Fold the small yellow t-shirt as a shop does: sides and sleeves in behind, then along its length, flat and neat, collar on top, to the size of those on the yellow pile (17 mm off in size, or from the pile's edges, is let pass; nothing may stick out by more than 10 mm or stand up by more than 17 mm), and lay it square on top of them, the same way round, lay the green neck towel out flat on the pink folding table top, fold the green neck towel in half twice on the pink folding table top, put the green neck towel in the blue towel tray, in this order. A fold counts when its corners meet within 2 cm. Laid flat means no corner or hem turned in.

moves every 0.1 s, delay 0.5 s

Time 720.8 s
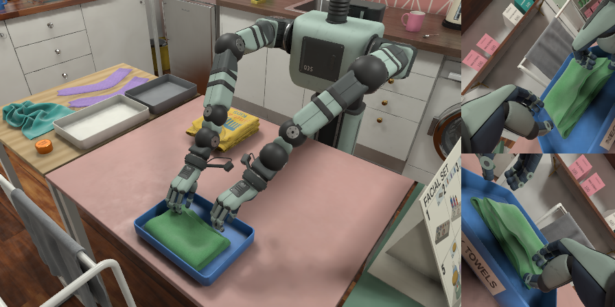C536 R468675425485597478447474419025t513521604i517559605m503558606r489559602e501595513 L497663400477596483577528557028t512481604i518441605m503440605r489439602e583586447

hold
R501499502t500501500r500498500
R501499502499500500500t500503500i500499500r500495500
hold
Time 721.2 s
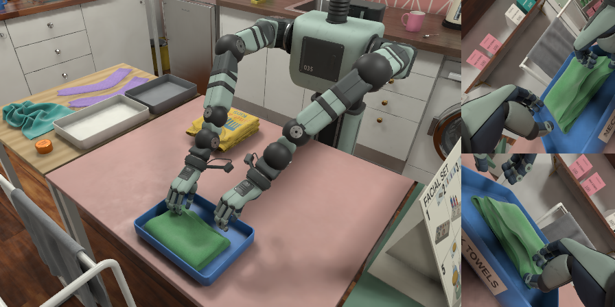C536 R468676425485597478447474419025t513521604i517559605m503558605r489559602e501595513 L498662401477596482576529558030t512482604i518439605m503440605r489439602e584585447

R501499502499499501500
R501499502499498501500
R501499502499498501500m500499501r500499500
R501499502499499501500t500501500
R502499502498499501500m500499500
R502499502498498501500i500498500m500499500r500499500
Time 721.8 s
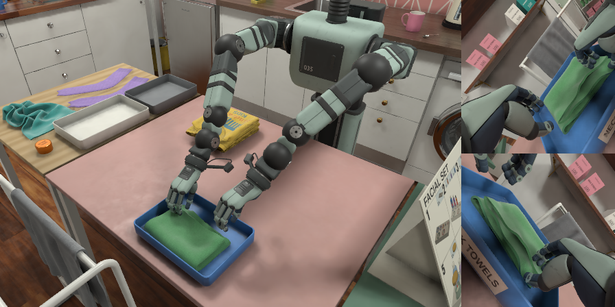C536 R468676425485596477447473420023t513523604i517558605m503559605r489555602e501595513 L498663401477596482576529558030t512482604i518439605m503439605r489439602e584585447

Rt500501500
R501499502499499500500m500499500
R501499502498498500500t500501500m500498500r500499500
R501499502t500501500i500499500
